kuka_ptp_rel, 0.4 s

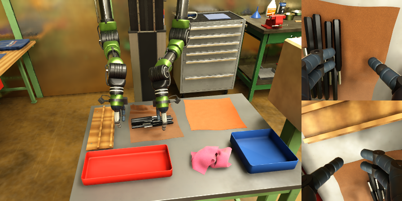R joints -15 10 80 -13 -53 -159, 582 -112 923, -2 0 -100, -100 3 2, 28, tips 0 -23 145, 12 23 146, -12 22 146. L joints -20 10 76 -22 -54 -143, 556 85 895, -4 0 -100, 99 17 -4, 55, tips 0 37 146, 12 -36 147, -12 -36 147. Torso joints 806. Base. Camera 1395 76 1560, -84 -4 -54, -3 100 -4

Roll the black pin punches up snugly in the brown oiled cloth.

R: PTP_REL {A1 -3.69, A2 4.40, A3 -8.14, A4 -0.78, A5 3.14, A6 1.04}
R: GRIP(28.8)
R: SET_thumb({thumb_x 0.0, thumb_y -3.4, thumb_z 1.3})
R: SET_index({index_x 0.0, index_y 2.3, index_z 0.6})
R: SET_middle({middle_x 0.0, middle_y 2.3, middle_z 1.1})
L: PTP_REL {A1 2.09, A2 2.22, A3 -3.18, A4 1.25, A5 1.68, A6 -2.65}
L: GRIP(46.4)
L: SET_thumb({thumb_x 0.0, thumb_y -4.5, thumb_z -0.8})
L: SET_index({index_x 0.0, index_y 3.4, index_z -0.3})
L: SET_middle({middle_x 0.0, middle_y 3.4, middle_z -0.3})
